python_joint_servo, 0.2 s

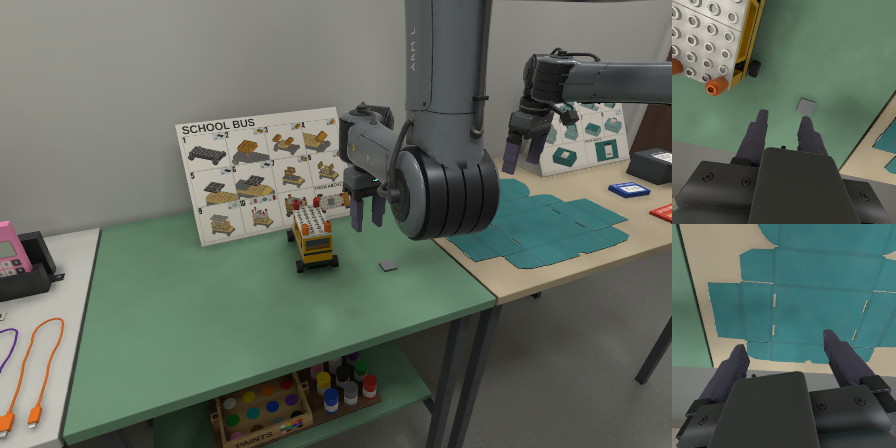R joints -42 9 -9 133 59 -91 -47, 170 -290 965, 0 0 -100, 0 -100 0, 94. L joints -19 9 -21 111 -33 -89 45, 261 115 902, 0 1 -100, -17 -98 -1, 39. Torso joints 631. Base. Camera -282 600 1332, 69 -51 -51, -60 -80 0
right.servo_j([-0.729, 0.152, -0.150, 2.319, 1.030, -1.586, -0.817])
right.gripper.move(0.094)
left.servo_j([-0.339, 0.151, -0.366, 1.930, -0.572, -1.559, 0.792])
left.gripper.move(0.039)
torso.move(0.631)
base.move(0.000, 0.000, 0.000)

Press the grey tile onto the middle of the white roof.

right.servo_j([-0.729, 0.152, -0.150, 2.319, 1.030, -1.585, -0.818])
left.servo_j([-0.253, 0.252, -0.574, 1.805, -0.525, -1.441, 0.870])
